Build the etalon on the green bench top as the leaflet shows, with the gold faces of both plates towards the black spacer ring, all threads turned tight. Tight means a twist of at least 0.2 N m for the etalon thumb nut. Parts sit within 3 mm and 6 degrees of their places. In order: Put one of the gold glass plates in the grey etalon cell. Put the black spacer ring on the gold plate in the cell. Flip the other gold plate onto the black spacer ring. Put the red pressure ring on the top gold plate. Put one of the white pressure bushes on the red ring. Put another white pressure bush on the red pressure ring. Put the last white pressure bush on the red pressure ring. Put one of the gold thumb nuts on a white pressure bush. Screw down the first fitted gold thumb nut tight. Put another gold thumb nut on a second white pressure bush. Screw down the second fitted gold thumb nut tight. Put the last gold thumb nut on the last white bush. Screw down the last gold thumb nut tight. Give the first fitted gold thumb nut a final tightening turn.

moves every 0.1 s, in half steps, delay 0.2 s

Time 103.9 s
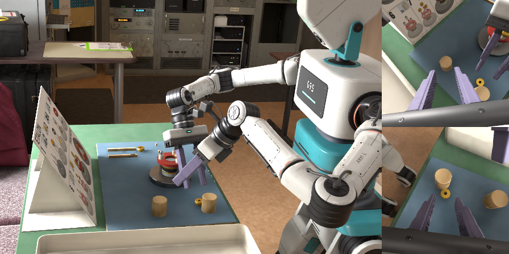C522 R517674562525584452411500454043e537620659 L504653534448582526545500589041e579618456

R510534483
R508530483
R508526485
R508520489
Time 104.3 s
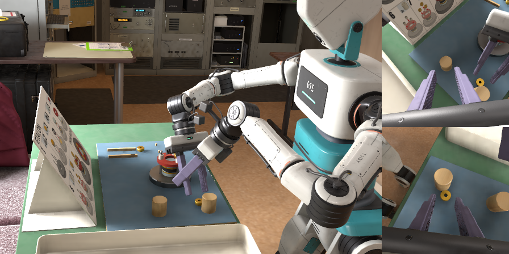C522 R518680559525584452411500454043e537623657 L504653534448582526545500589041e579618456

R505512493500500502500
hold
hold
hold
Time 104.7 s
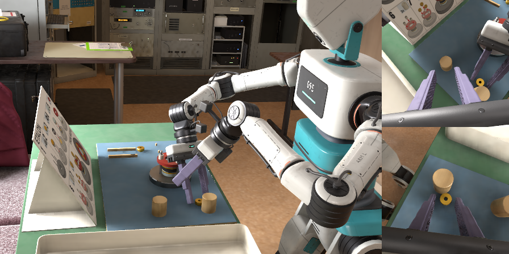C522 R520684556524584452411500454043e537625656 L504653534448582526545500589041e579618456

R498498500500500500470
hold
R500500500
hold
hold
